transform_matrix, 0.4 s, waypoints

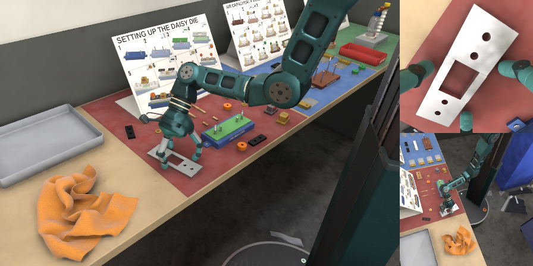R 417 -39 20, 0 1 -100, -39 -92 -1, 89, tips 0 -53 152, 46 26 152, -46 26 152. Base. Camera 198 678 656, 17 -79 -59, -97 -23 3
matrix: 0.921 -0.389 -0.003 0.417 -0.389 -0.921 0.008 -0.039 -0.005 -0.006 -1.000 0.020; gripper: 0.089; thumb: 0.000 -0.053 0.152; index: 0.046 0.026 0.152; middle: -0.046 0.026 0.152
base: 0.000 0.000 0.000

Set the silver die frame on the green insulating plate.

matrix: 0.919 -0.393 -0.004 0.417 -0.393 -0.919 -0.001 -0.039 -0.003 0.003 -1.000 0.012; index: 0.046 0.027 0.152; middle: -0.046 0.027 0.152
base: 0.001 0.000 0.000
